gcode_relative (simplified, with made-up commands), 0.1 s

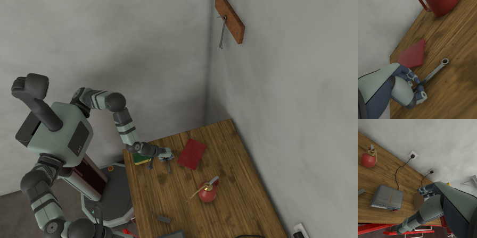R 570 -396 1390, 0 0 -100, 100 0 0, 81, tips 13 -10 103, 18 89 104, 3 90 105, -11 90 102. L 541 70 1010, 0 0 -100, -87 -49 0, 1, tips 14 -28 90, 16 -46 92, 6 -37 55, -9 -34 48. Camera 810 -449 2327, -17 51 -84, 97 23 -6

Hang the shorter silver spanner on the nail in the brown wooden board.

T2 G91 G1 X3.9 Y10.4 Z15.4 A0.5 B-1.7 C1.0 S0.0
